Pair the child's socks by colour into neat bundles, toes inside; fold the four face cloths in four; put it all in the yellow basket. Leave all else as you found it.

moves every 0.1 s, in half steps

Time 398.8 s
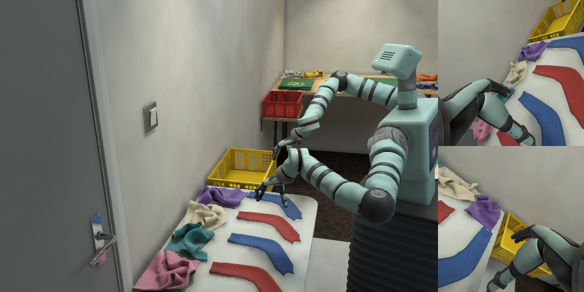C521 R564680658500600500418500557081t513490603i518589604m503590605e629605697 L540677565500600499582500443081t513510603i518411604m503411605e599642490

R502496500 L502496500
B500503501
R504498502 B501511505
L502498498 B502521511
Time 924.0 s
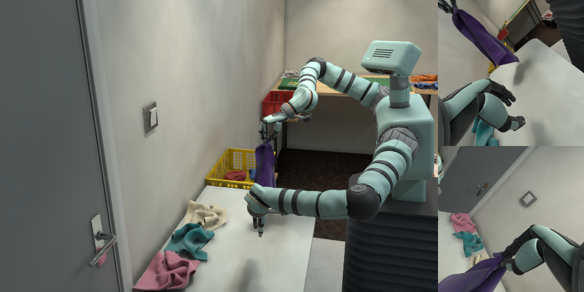C521 R538636604469595495406469487000t510525604i517537604m506539606e599587679 L527692545500600503505503400032t513483604i518439605m503438605e587635483

hold
hold
hold
hold
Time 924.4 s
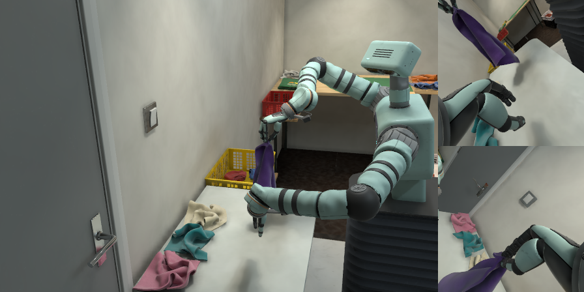C521 R538636604469595495406469487000t510525604i517537604m506539606e599587679 L527692545500600503505503400032t513483604i518439605m503438605e587635483

hold
hold
hold
hold
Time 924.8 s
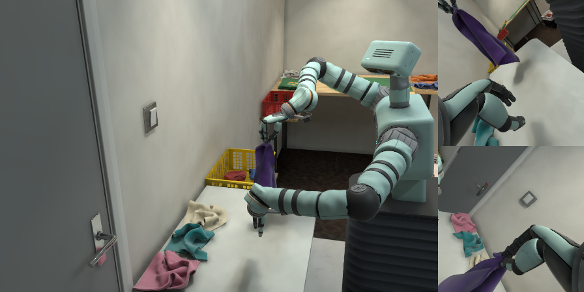C521 R538636604469595495406469487000t510525604i517537604m506539606e599587679 L527692545500600503505503400032t513483604i518439605m503438605e587635483

hold
hold
hold
hold
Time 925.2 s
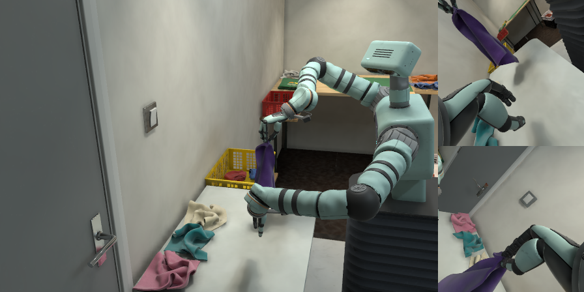C521 R538636604469595495406469487000t510525604i517537604m506539606e599587679 L527692545500600503505503400032t513483604i518439605m503438605e587635483

hold
hold
hold
hold
hold
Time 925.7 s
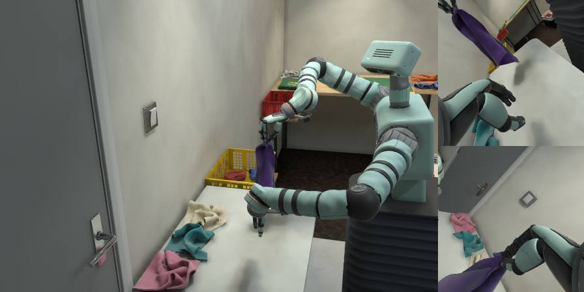C521 R538636604469595495406469487000t510525604i517537604m506539606e599587679 L527692545500600503505503400032t513483604i518439605m503438605e587635483

hold
hold
hold
hold
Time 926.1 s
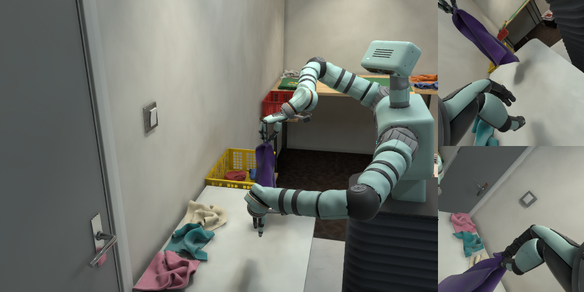C521 R538636604469595495406469487000t510525604i517537604m506539606e599587679 L527692545500600503505503400032t513483604i518439605m503438605e587635483

hold
hold
hold
hold
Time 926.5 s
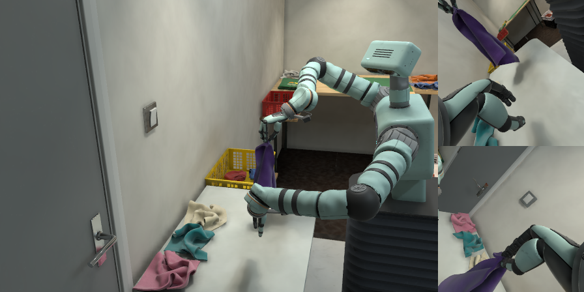C521 R538636604469595495406469487000t510525604i517537604m506539606e599587679 L527692545500600503505503400032t513483604i518439605m503438605e587635483

hold
hold
hold
hold
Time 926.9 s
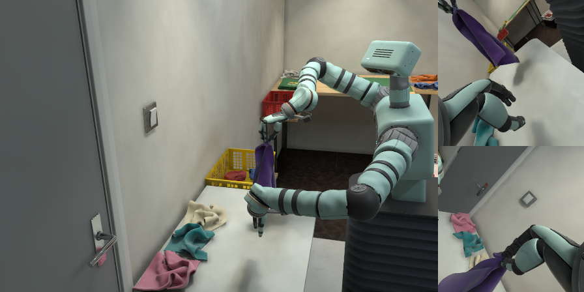C521 R538636604469595495406469487000t510525604i517537604m506539606e599587679 L527692545500600503505503400032t513483604i518439605m503438605e587635483

hold
hold
R520498502500502498500
R539498504502502496500e511482505
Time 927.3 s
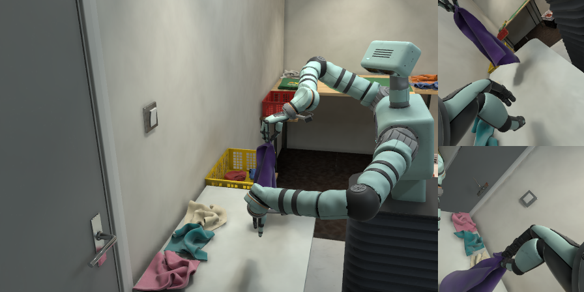C521 R541636604470595496405470487000t510525604i517537604m506539606e599587679 L527692545500600503505503400032t513483604i518439605m503438605e587635483

R553496506501500494500e515476506
R561496508501500494500
R563498509501502492500
R561500510501502492500
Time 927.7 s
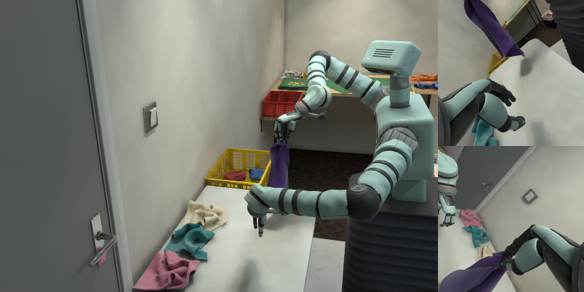C521 R554636606475597497404474488000t510525604i517537604m506539606e603581681 L527692545500600503505503400032t513483604i518439605m503438605e587635483

R553498510501502492500
R543498509501500490500
R533500509501500490500
R521504510501502492500
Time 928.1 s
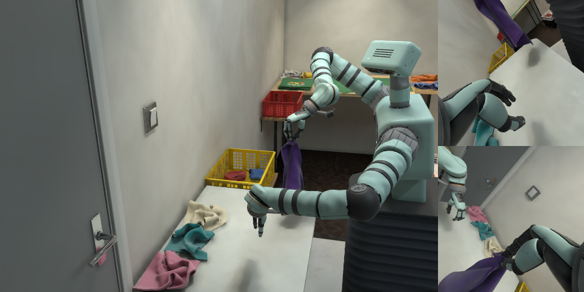C521 R562637608481598497403481488000t510525604i517537604m506539605e606578683 L527692545500600503505503400032t513483604i518439605m503438605e587635483

R509516511501502492500
R501530510501500494500
R493542511501500494500
R489550511
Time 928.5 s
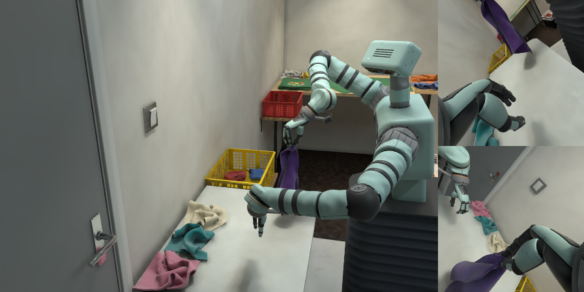C521 R561645610486599498402486489000t510525604i517537603m506539605e604581684 L527692545500600503505503400032t513483604i518439605m503438605e587635483

R485550510500500496500
R483544508
R481542510500500498500
R479542510
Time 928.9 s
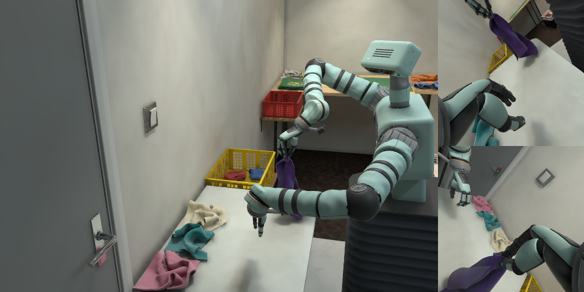C521 R557656612488599498401488489000t510525604i517537603m506539605e600589685 L527692545500600503505503400032t513483604i518439605m503438605e587635483

R475540511500500500500
R473540511500500498500
R473540511500500498500
R475538513 L504496502
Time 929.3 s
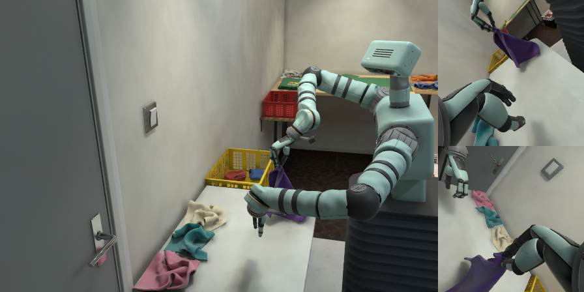C521 R550666614490599499401490488000t510525604i517536603m506539605e597598685 L527692545500600503505503400032t513483604i518439605m503438605e587635483

R475536513500500500500 L506496503500494500500
R473536511500498498500 L507498505500488500500
R473536511500498498500 L511500507500486500500
R473538513 L513502511500486500500e507488493
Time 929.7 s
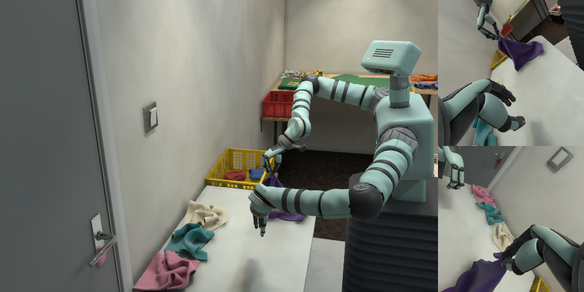C521 R544675616491600499401491487000t510525604i517536603m506539605e595606686 L529693546500600503514503401032t513483604i518439605m503438605e588634482

R473536513500500500500 L516502514500486500500
R471534513500498498500 L518502518502488500500
R471536513 L522502518502488500500
R471536513500498500500e493528491 L524504520500486500500
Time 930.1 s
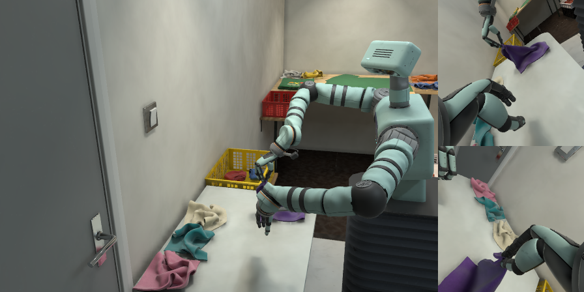C521 R536684619493600499401493486000t510525604i517536603m506539605e594613686 L532694550499600504524504403032t513483604i518439605m503438605e590631481

R469534513 L523506524500486500500
R469534513500500498500 L523506524500486502500
R469534515500500498500 L523504524500486500500
R469534515500498500500 L523504524500488500500
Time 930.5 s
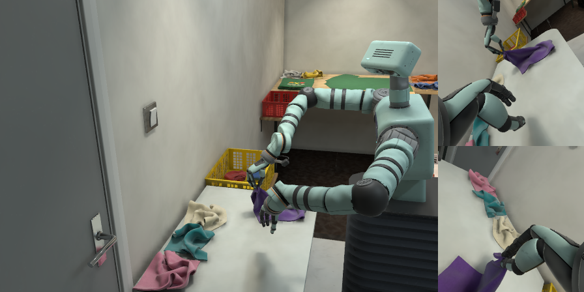C521 R529692622495600499401495485000t510525604i517536603m506539605e593619683 L537696555499600503534503406032t513483604i518439605m503438605e590630480

R469532513500498500500 L523506524500488500500
R469534513500498500500 L521504524500486500500
R471534513500496500500 L521504524500486500500
R469532515500496500500 L521506526500486500500
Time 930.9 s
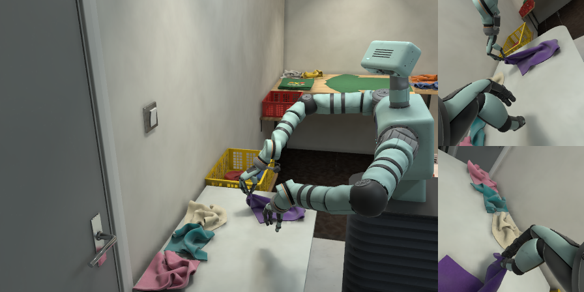C521 R522701625496600499402496483000t510525604i517536603m506539605e592626681 L541698560498600503544503410032t513483604i518439605m503438605e590630480

R469532515 L521506528500486500500
R469532515500496500500 L521506528500486500500
R469532515 L521506530500486500500
R469532513500496502500 L521506532500486500500
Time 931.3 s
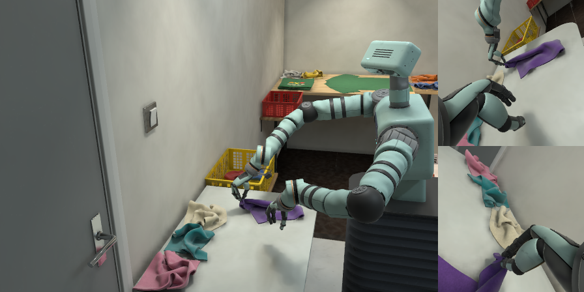C521 R514709628497600499402497480000t510525604i517536603m506538605e591633676 L545700566498600503554503416032t513483604i518439605m503438605e589636482

R471528513 L521504530500488500500
R475524513500498500500 L519504528500488500500
R481520510500498500500 L516504522500490500500
R485512508 L512502517500494500500
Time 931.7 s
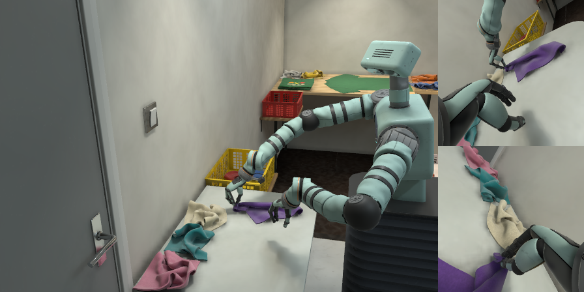C521 R508715630497600499402497478000t510525604i517536603m506538605e591640669 L548702571498600503561503421032t513483604i518439605m503438605e588643484

R494506505
L504498504
hold
hold
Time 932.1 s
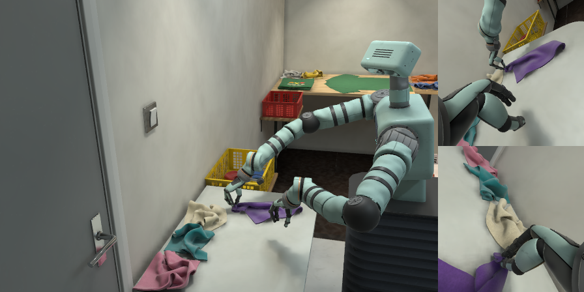C521 R507716630497600499402496478000t510525604i517536603m506538605e592642667 L549702572498600503561503421032t513483604i518439605m503438605e588644484

L502496502
hold
R504494504
L502496504
hold
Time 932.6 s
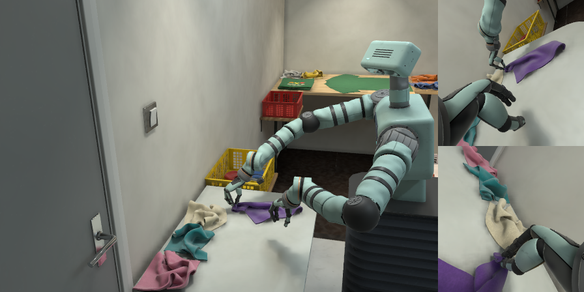C521 R507715631497600499402496478000t510525604i517536603m506538605e592642668 L549702572498600503561503421032t513483604i518439605m503438605e588644485

hold
hold
L497498506500506500500
L491498513500512500500
L486496520500518502500
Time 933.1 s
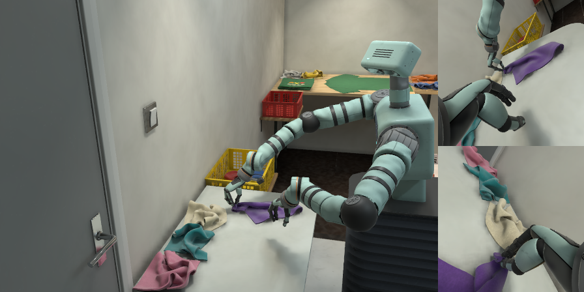C521 R507715631496600499402496478000t510525604i517536603m506538605e592642668 L548702574498600503557503418032t513483604i518439605m503438605e586644486

L482498524500524502500
L481500530500528500500
L480502534500530500500
L480504536500530500500
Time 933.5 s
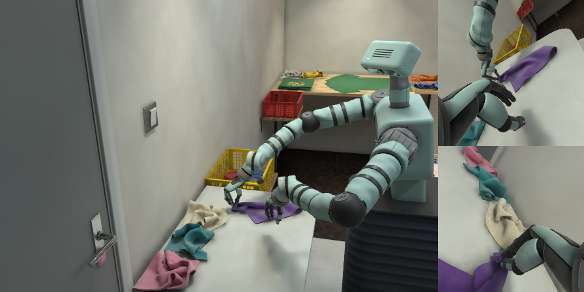C521 R507715631497600499402496478000t510525604i517536603m506538605e592642668 L543703580499600503539503408032t513483604i518439605m503438605e580645491

L480504536500532500500
L482504536500532502500
L482504538500530502500
L484504540500530500500
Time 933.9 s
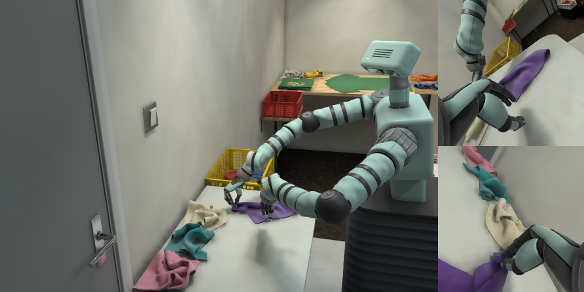C521 R507715631497600499402496478000t510525604i517536603m506538605e592642668 L538705588499600503515503401032t513483604i518439605m503438605e573648500

L486506540500532500500
L486510540500532502500
L486512542500530502500
L487512546498530502500
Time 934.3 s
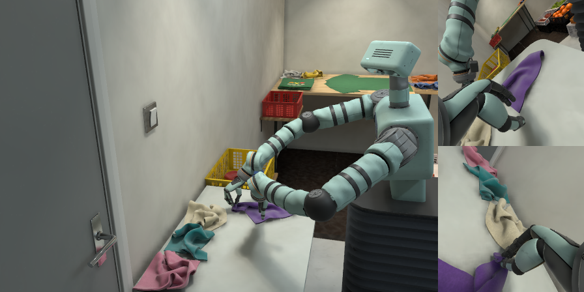C521 R507715631497600499402496478000t510525604i517536603m506538605e592641668 L534708597501600504491504400032t513483604i518439605m503438605e568652512

L489514545498532502500
L492514543500528500500
L494514539500524500500
L495512531498520502500
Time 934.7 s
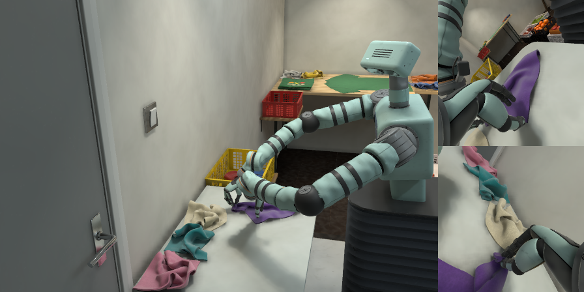C521 R507715631497600499402496478000t510525604i517536603m506538605e592641668 L532712607502600503469503405032t513483604i518439605m503438605e564656527

L498506522498514502500
L501502512500508502500
L502498504
hold
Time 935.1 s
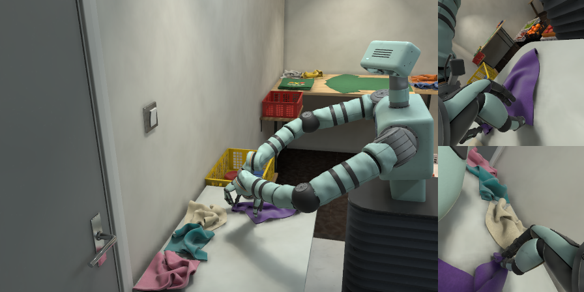C521 R507715631497600499402496478000t510525604i517536603m506538605e592641668 L531713610501600503462503408032t513483604i518439605m503438605e563657532

hold
hold
hold
R504496502500492500500 L502502502
R504494502500486500500 L502506504
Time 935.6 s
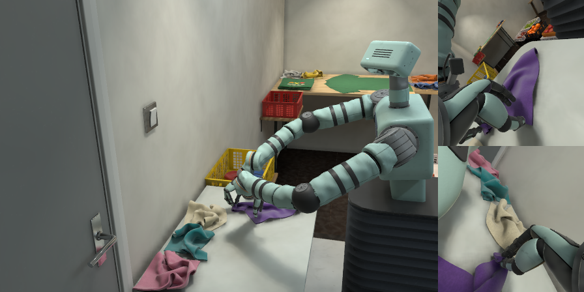C521 R507715631497600499403497475000t510525604i517536603m506538605e592642668 L531714610501600503462503408032t513483604i518439605m503438605e563657532

R506494501500482500500 L504510504
R506496503500476500500 L504514504
R506496503500472500500 L503518506
R506496501500470500500 L503518506
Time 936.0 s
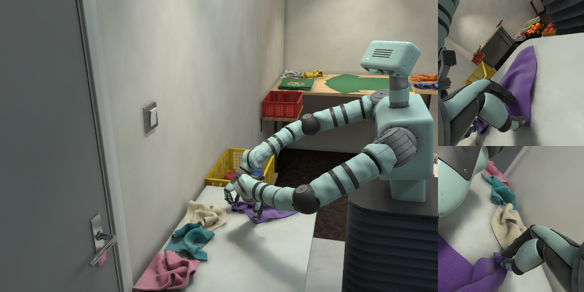C521 R507715631497600499410497457000t511525604i517537603m506538605e593645669 L532718611501600503462503408032t513483604i518439605m503438605e564659534

R504496502498470500500 L505518506
R504494504498474500500 L504516504
R506494501500478502500 L504512504
R506496501500484502500 L502508504
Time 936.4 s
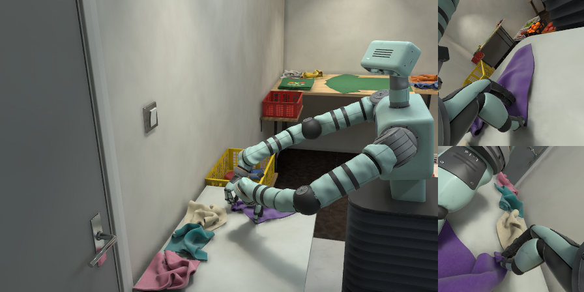C521 R508715631497600497420496441000t511525604i517537604m506538605e593648666 L532721612501600503462503408031t513483604i518440605m503439605e565661535

R506498501500492500500 L502508502
Li500498501
Li500497501
Lm500499501
Li500496501
Lt500499501
Lt500495501i500502501m500504501
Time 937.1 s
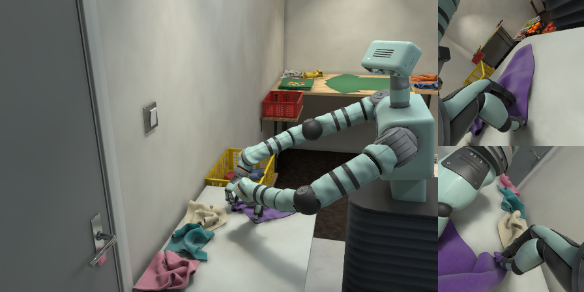C521 R508715631497600497421496439000t511525604i517537604m506538605e593649664 L532721612501600503462504408031t513483604i518441605m503439605e565661536

Lt500495500i500503501m500505500
Lt500493500i500504501m500505500
R502496502 Lt500493500i500505500m500506500
Li500506500m500505500
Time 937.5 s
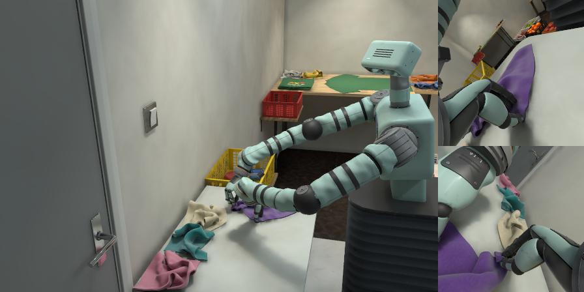C521 R508715632497600497421496439000t511525604i517537604m506538605e593649664 L532721612501600504462504408020t513477605i518444606m503445606e565661536

Lt500494500i500502500m500506500
Lt500494500m500506500
Lt500494499m500506499
Lt500494499m500506499
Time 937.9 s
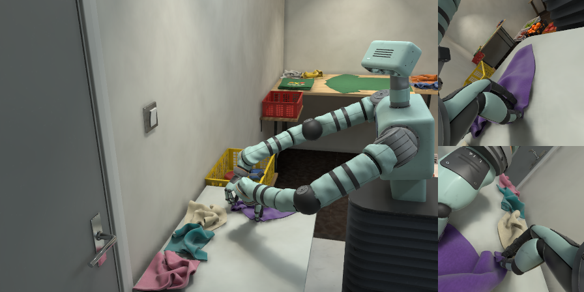C521 R508715632497600497421496439000t511525604i517537604m506538605e593649664 L532721612501600504462504408010t513470605i518444606m503451606e565661536

Lt500494500m500506500
Lm500505500
Lt500495500m500506500
Lt500492499m500502499
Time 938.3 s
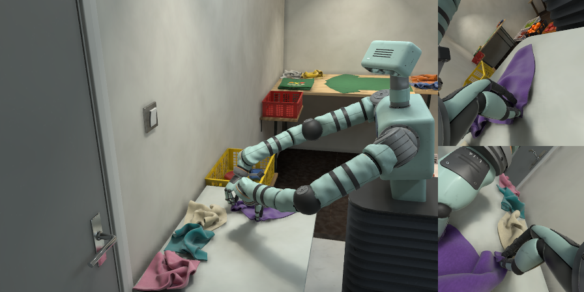C521 R508715632497600497421496439000t511525604i517537604m506538605e593649664 L532721612501600504462504408005t513467606i518445606m503454607e565661536

Lt500491498i500504499m501504498
Lt501484494i499510497m501507496
Lt502477490i499515495m501512495
Lt502475490i499514496
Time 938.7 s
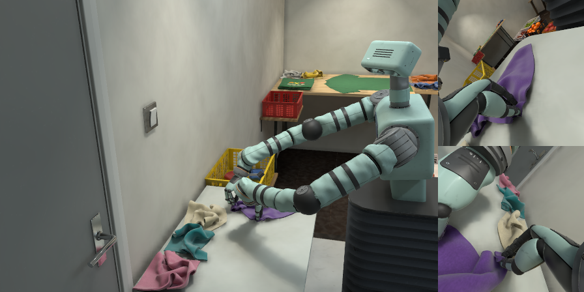C521 R508715632497600497421496439000t511525604i517537604m506538605e593649664 L532721612501600503462503408000t513465605i517450604m503454606e565661536

hold
Li500511496
Lt502475489m501512494
hold
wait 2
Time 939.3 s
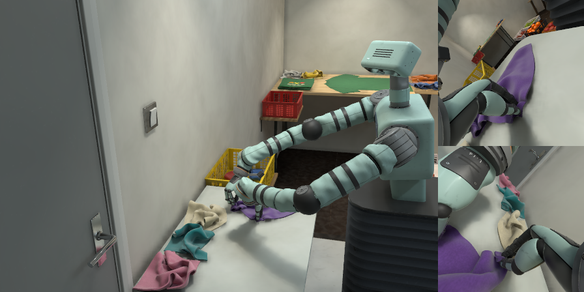C521 R508715632497600497421496439000t511525604i517537604m506538605e593649664 L532721612501600503462503407000t514464606i518451605m504454607e565661536

hold
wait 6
R506492503 L501500494498498498500
R511488505 L501494490498494498500
R515486508 L501484488500492500500m500513494
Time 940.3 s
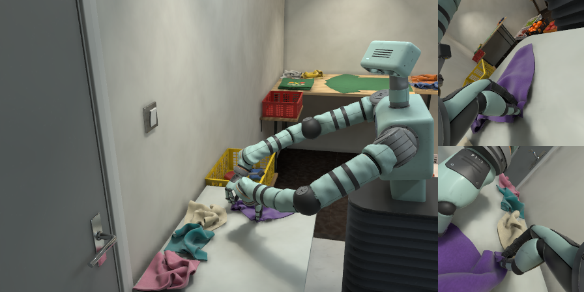C521 R508714632497600498421496439000t511525604i517537604m506538605e594648668 L531721611501600503465503406000t514464606i518451605m505454607e565661535

R517484512 L499472488500490500500
R519480512e502482536 L499464486500488500500
R521480512 L499462486500488500500
R521482512 L499464486502490500500
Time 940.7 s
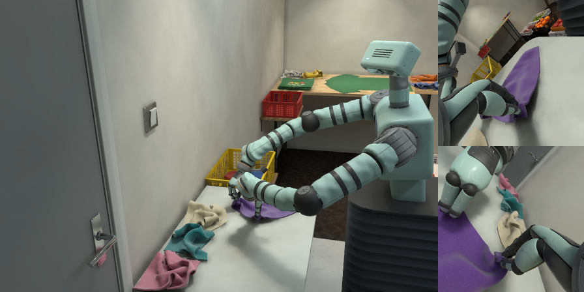C521 R512711635497600498421496439000t511525604i517537604m506538605e594644677 L531713608500600503473503404000t515465606i518452604m507454607e564657528

R517484512 L499470488502490500500
R515486508 L499476490500492500500
R513490507 L499480494500494498500
hold
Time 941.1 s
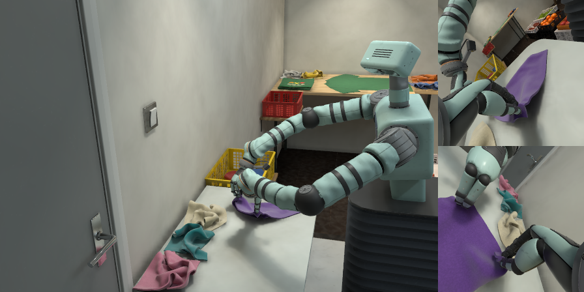C521 R514709637497600498421496439000t511525604i517537604m506538605e595642683 L530709606501600504479504402000t515465606i518452604m507454607e564655524

L502496500
R504496500
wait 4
L504498498
hold
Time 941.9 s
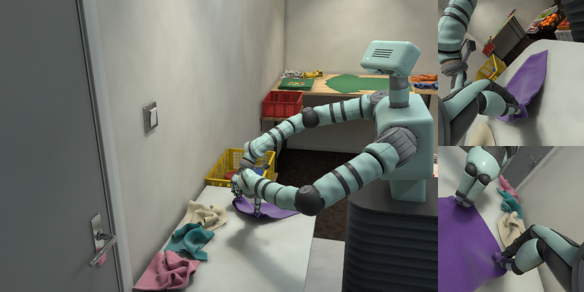C521 R514708637497600497421496439000t511525604i517537604m506538605e595642683 L530709605501600504479504402000t515465606i518452604m507454607e564655524

L502496500
hold
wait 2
R515488504500502500500 L506488499500496502500
R525478507500504500500 L508480497500494502500e497484488
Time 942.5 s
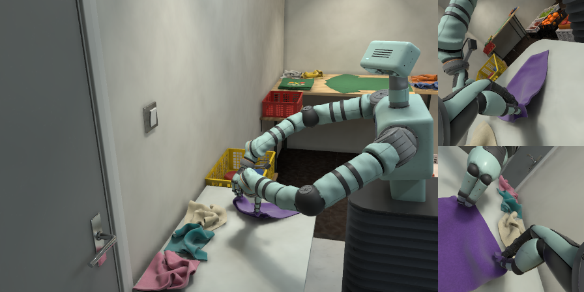C521 R516707637497600497420496440000t511525604i517537604m506538605e596641685 L530708605500600504480504402000t515465606i518452604m507454607e564654523

R535470510500508502500 L512470495500492500500
R542464514500510502500 L514462495502488498500
R550458515498510500500 L514458495502486500500
R554454514498512500500 L513454493502486500500
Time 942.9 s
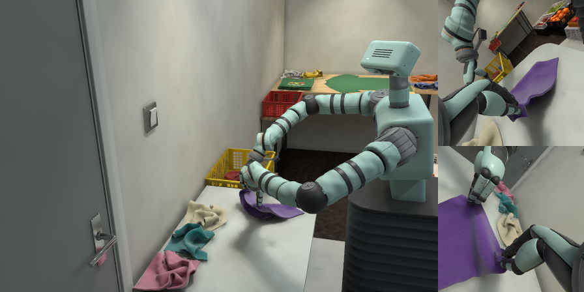C521 R525699640495600497416495446000t511525604i517537603m506538605e599631695 L533700604500600505490505401000t515465606i518452604m507454607e564649517

R552450515498512500500 L514450495502486500500
R550450515500512500500 L514448495502486500500
R548450513500512500500 L514448495502486498500
R545448511500514500500 L514448495502486498500
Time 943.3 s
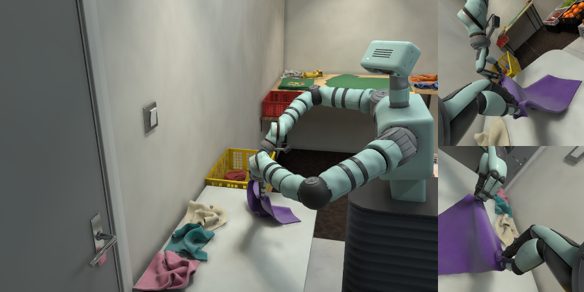C521 R535689643494600497411493455000t511525604i517537603m506538605e605622705 L535689603500600506501506400000t515465606i518452604m507454607e564643512

R545446509500514500500 L512446497502482500500
R543446509500512500500 L512446497502478500500
R541444510500512500500t504522492 L514444497502474500500
R541442510500514500500 L514444495500472500500
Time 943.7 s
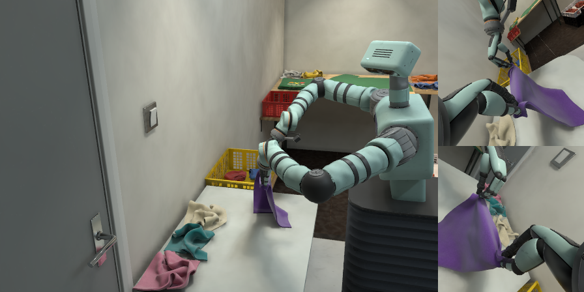C521 R544677645493600497407492464000t510525604i517536603m506539606e611615711 L538677602498600508519508402000t515465606i518452604m507454607e565635507

R539442510500514500500 L512442495500472500500
R537442508500514500500 L512442497500472500500
R535444506500512500500e519456506 L510444497502474500500
R531450505500510500500 L508450497500478500500
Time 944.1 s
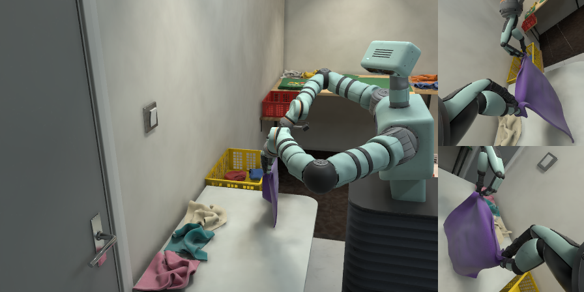C521 R552665646491600497404491474000t510525604i517537603m506539606e616606714 L540665602497600508539509408000t514464606i518453604m508453608e565627505

R523458506502510500500 L508460497500482500500
R517468506502508500500 L506468497500486500500
R510482503 L504482498500492500500
hold
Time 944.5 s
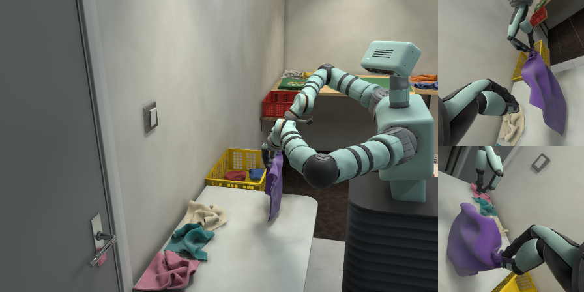C521 R555660646491600498403491478000t510525604i517536603m506539606e619602715 L540660601496600508547509412000t514460604i518454604m506458606e565622505

Lt501480491
Lm498508496
R502496500 L502496500
Lt501483491i499508497m498506496
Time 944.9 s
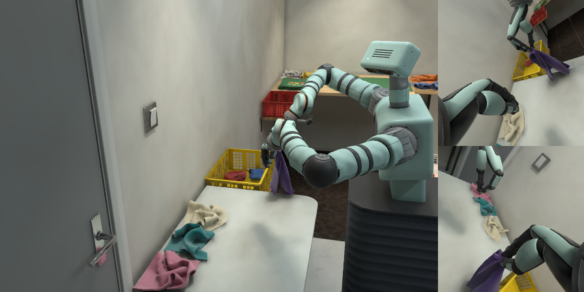C521 R555660646491600498403491478000t510525604i517536603m506539606e619601715 L540660601496600508547509412000t514459604i518453604m505459606e565622505

Lt501484491i499508497
Lt501485492i499508497
L502498500t501491495i499505498m500503498
Lt500500499i500499500m500499500
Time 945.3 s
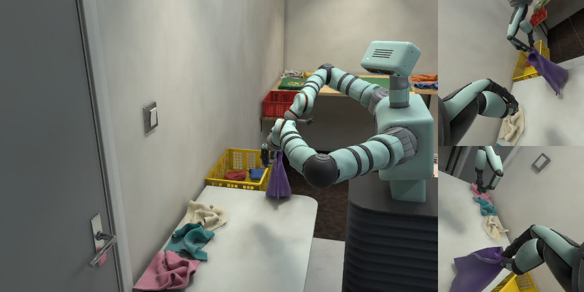C521 R555660646491600498403491478000t510525604i517536603m506539606e619601715 L540660601496600508546509412000t513459603i518452604m503460604e565622504

R502498500 Lt500501500i500498501
R500498500
hold
Li500501500m500501500
